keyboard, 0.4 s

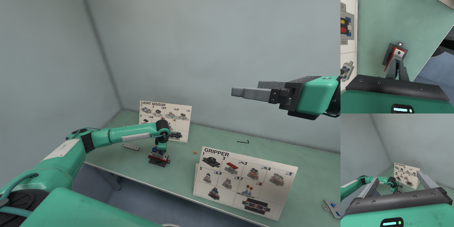R 201 130 255, -51 32 80, 86 11 51, 110. L -44 646 406, -2 100 0, -7 0 -100, 9. Base. Head 15 40. Camera 1637, 0 64 77, 100 0 0

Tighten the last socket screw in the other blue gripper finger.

L> s2 e17 x9
